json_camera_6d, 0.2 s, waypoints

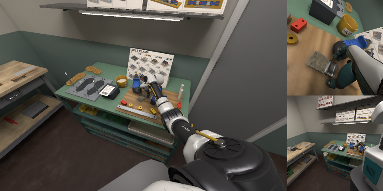R 5 -11 895, -1 70 71, -76 -46 45, 66, tips 15 6 124, 23 87 125, 6 87 125, -10 40 66, -22 39 60. Base. Head -30 45. Camera 670, 0 -70 -71
{"arm": {"position": [0.005, -0.011, 0.895], "rotation": [-0.644, 0.541, -0.540, -0.765, -0.461, 0.450], "gripper": 0.066, "thumb": [0.015, 0.006, 0.124], "index": [0.023, 0.087, 0.125], "middle": [0.006, 0.087, 0.125], "ring": [-0.010, 0.040, 0.066], "little": [-0.022, 0.039, 0.060]}, "base": [0.000, 0.000, 0.000], "head": [-0.524, 0.785]}

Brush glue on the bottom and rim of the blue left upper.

{"arm": {"position": [0.005, -0.001, 0.903], "rotation": [-0.645, 0.543, -0.538, -0.765, -0.462, 0.450], "gripper": 0.067, "thumb": [0.015, 0.005, 0.124], "index": [0.023, 0.087, 0.125], "middle": [0.006, 0.088, 0.125], "ring": [-0.010, 0.040, 0.066], "little": [-0.021, 0.039, 0.060]}, "base": [0.000, 0.000, 0.000], "head": [-0.522, 0.784]}
